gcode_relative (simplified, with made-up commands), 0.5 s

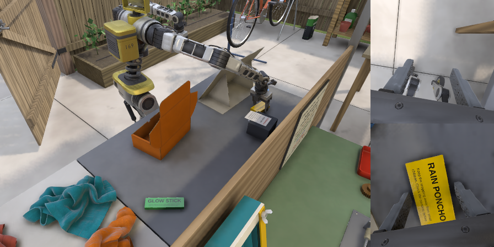R 462 -578 823, 27 1 -96, 4 -100 0, 71. L 419 120 954, 14 2 -99, 16 -99 0, 62. Base. Camera -600 -1222 1659, 48 60 -64, 79 -62 0

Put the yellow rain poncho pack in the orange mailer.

T1 G91 G1 X0.7 Y0.2 Z-4.3 A0.1 B-0.3 C0.0 S65.4
